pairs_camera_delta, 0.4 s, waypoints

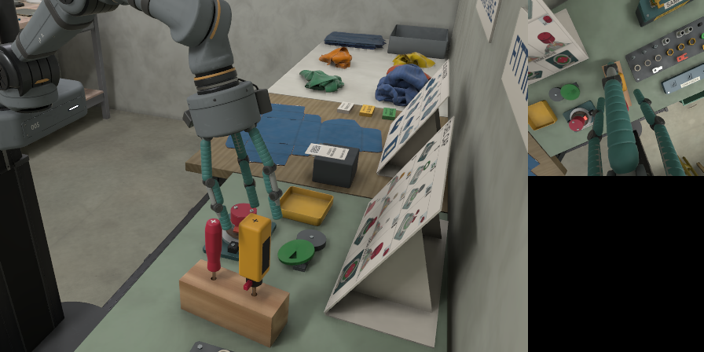R -20 56 753, 24 93 29, -4 31 -95, 78. Base. Camera 646, 3 -88 -47

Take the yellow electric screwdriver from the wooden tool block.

position x=+2 y=+25 z=+12 rotation rx=-0.1 ry=+0.1 rz=-0.2 | base forward=+0 left=+0 turn_left=+0.0
